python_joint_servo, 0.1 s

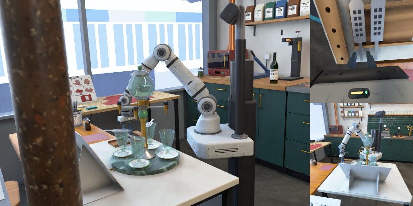R joints 16 33 111 0 36 -135, 537 -142 23, 0 0 -100, 88 48 0, 30. Torso joints 399. Base. Camera 496 1560 557, -8 -98 -20, -99 9 -5
arm.servo_j([0.288, 0.578, 1.938, -0.005, 0.624, -2.350])
arm.gripper.move(0.030)
torso.move(0.399)
base.move(0.000, 0.000, 0.000)

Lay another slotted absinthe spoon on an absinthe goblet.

arm.gripper.move(0.000)
